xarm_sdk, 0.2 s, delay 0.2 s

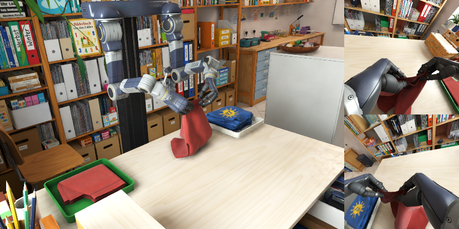R 494 -57 272, -12 82 -56, 97 -3 -24, 0, tips 14 40 125, 20 52 126, 6 52 128, -13 48 122, -28 49 110. L 495 17 271, -20 -73 -65, -97 4 25, 0, tips 15 -38 125, 22 -51 126, 2 -47 126, -13 -47 122, -27 -49 110. Base. Camera 1309 -902 717, -69 62 -38, 68 73 -5
right.set_servo_cartesian([493.6, -56.5, 272.0, -156.8, -52.3, 69.6])
right.set_gripper_position(0)
right.move_thumb(14.0, 39.7, 124.9)
right.move_index(19.6, 52.5, 125.8)
right.move_middle(6.0, 52.5, 128.3)
right.move_ring(-13.0, 47.7, 122.0)
right.move_little(-28.0, 49.3, 109.7)
left.set_servo_cartesian([495.1, 17.2, 270.7, 158.8, -45.9, -76.7])
left.set_gripper_position(0)
left.move_thumb(14.9, -38.4, 124.6)
left.move_index(22.2, -51.5, 126.0)
left.move_middle(2.1, -47.3, 125.9)
left.move_ring(-12.5, -46.8, 121.9)
left.move_little(-27.2, -48.6, 109.5)
base.move(0.0, 0.0, 0.0)

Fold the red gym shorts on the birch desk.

right.set_servo_cartesian([519.8, -61.7, 243.0, -153.1, -51.7, 66.3])
right.move_thumb(19.1, 74.1, 107.7)
right.move_index(19.5, 32.6, 116.9)
right.move_middle(5.1, 37.9, 120.0)
right.move_ring(-12.8, 47.1, 121.7)
right.move_little(-27.9, 49.2, 109.7)
left.set_servo_cartesian([522.1, 14.3, 241.7, 155.9, -45.2, -74.3])
left.move_thumb(19.2, -72.3, 107.6)
left.move_index(19.0, -30.9, 116.9)
left.move_middle(5.1, -37.5, 120.6)
left.move_ring(-12.5, -47.2, 121.9)
left.move_little(-27.1, -48.6, 109.5)
